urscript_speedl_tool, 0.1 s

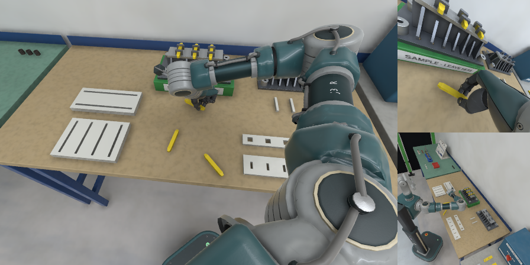R 5 507 460, 0 100 -1, 59 1 81, 6, tips 15 36 124, 23 57 126, 7 58 125, -10 42 57, -22 42 51. Base. Head -35 56. Camera 543, 0 83 56, 100 0 0

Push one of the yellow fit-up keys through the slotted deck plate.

speedl(in_tool([-0.003, 0.005, -0.030, 0.00, 0.00, 0.00]), a=5)
rq_move(255)
set_thumb([0.000, 0.000, 0.000])
set_index([0.000, 0.000, 0.000])
set_middle([0.000, 0.000, 0.000])
set_ring([0.000, 0.000, 0.000])
set_little([0.000, 0.000, 0.000])
set_base([0.000, 0.000, 0.00])
set_head([0.00, 0.00])
